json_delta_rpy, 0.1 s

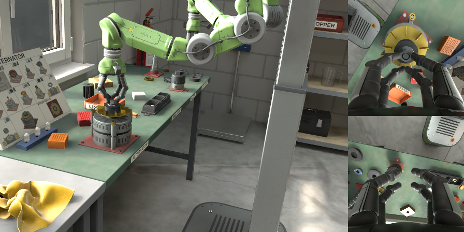R 398 -412 242, 0 0 -100, -24 97 0, 23, tips 18 -19 146, 18 20 147, -18 19 146, -18 -19 147. L 487 291 165, 0 0 -100, 76 64 0, 18, tips 18 16 146, 18 -18 146, -18 -6 146, -18 4 147. Base. Camera -118 1477 614, 27 -89 -36, -94 -32 8

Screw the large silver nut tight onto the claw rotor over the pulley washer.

{"right": {"position": {"x": 0.0, "y": -0.3, "z": -0.1}}, "left": {"position": {"x": -2.8, "y": -1.4, "z": -0.1}, "rotation": {"roll": 0.0, "pitch": 0.0, "yaw": -11.0}, "grip": 0.02}}
